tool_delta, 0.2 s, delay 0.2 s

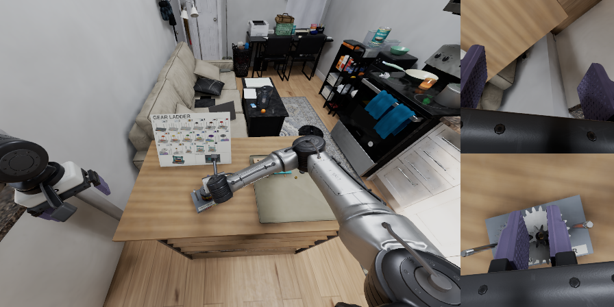R -78 596 356, -25 71 66, 94 0 35, 21. L -378 375 161, 0 100 0, -77 0 -64, 94. Base. Head -40 50. Camera 751, 0 77 64, 100 0 0

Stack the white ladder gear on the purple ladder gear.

R494500505500500500479 L500500500 E500500
